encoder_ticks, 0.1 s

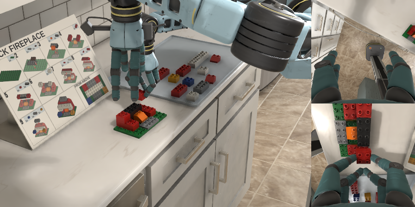R joints 42 40 -53 96 -126 94 -110, 480 -206 994, 2 -1 -100, 89 -45 2, 26, tips 19 -20 131, 19 22 131, -19 5 131, -19 -5 131. L joints 124 61 -108 103 108 -99 130, 452 291 1274, 0 0 -100, 0 -100 0, 112, tips 19 66 131, 19 -66 131, -19 -66 131, -19 66 131. Torso joints 873. Base. Camera 315 1206 1726, 8 -87 -48, -100 -8 -1
2530,2503,1442,3143,620,3118,791,26,19,-20,131,19,22,131,-19,5,131,-19,-5,131,3461,2746,821,3218,3281,926,3532,112,19,66,131,19,-66,131,-19,-66,131,-19,66,131,873,0,0,2048

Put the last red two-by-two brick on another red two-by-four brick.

2527,2506,1442,3145,619,3115,792,12,19,-9,128,19,4,124,-19,-12,121,-19,12,121,3461,2745,820,3217,3281,926,3532,112,19,66,131,19,-66,131,-19,-66,131,-19,66,131,873,0,0,2048
